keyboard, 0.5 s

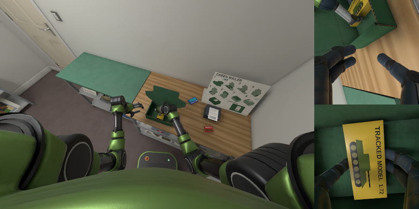R 44 871 408, 9 97 22, 94 0 -35, 53, tips 0 -34 145, 12 35 147, -12 35 146. L -143 787 405, 68 66 32, -55 75 -36, 36, tips 0 27 145, 12 -26 146, -12 -26 147. Base. Camera 1702, 0 87 50, 100 0 0

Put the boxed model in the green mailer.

R> z8 thumb 0 -15 2 index 0 14 1 middle 0 14 2
